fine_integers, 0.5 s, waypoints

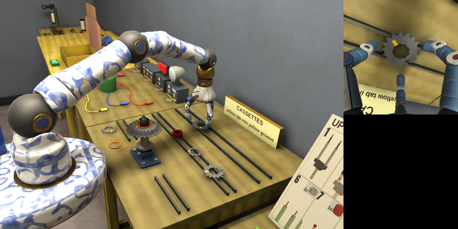R 671 146 45, 0 0 -100, 15 99 0, 87, tips 0 -52 147, 44 26 147, -44 26 146. Base. Camera 75 -716 603, 41 78 -46, 89 -46 2
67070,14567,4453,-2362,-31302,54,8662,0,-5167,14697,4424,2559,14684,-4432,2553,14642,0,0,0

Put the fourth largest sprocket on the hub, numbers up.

67193,14575,1711,-2366,-31308,49,8574,0,-5126,14698,4374,2552,14686,-4438,2542,14645,-9,12,0
